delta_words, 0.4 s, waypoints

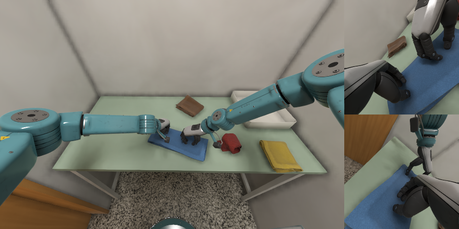R 88 545 331, 0 100 0, -94 0 34, 20, tips 15 29 124, 21 64 125, 4 64 126. L -41 545 381, 0 100 1, -38 1 -92, 20, tips 15 -30 124, 21 -64 126, 4 -64 126. Base. Head -5 46. Camera 1366, 0 72 69, 100 0 0

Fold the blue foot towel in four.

R left 2 near 1 cw 1 tipleft 1 open 1t501499500i500500500m500500499 L right 2 down 2 away 1 tipnear 1 cw 2 open 2t500501500i500499499m501499500 B500500500
